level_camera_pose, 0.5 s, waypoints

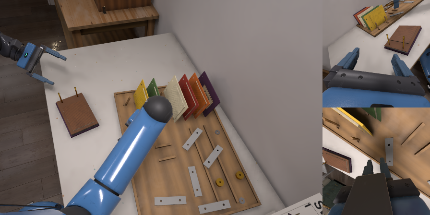R -8 690 368, -24 96 17, 81 29 -51, 24. L -324 676 625, 91 37 -18, -36 50 -79, 94. Base. Camera 758, 9 81 58, 99 -11 0
R498673342476596517581529449024 L419669406591537482464550421094 B500500500

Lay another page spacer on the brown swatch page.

R505673339499600501583501444024
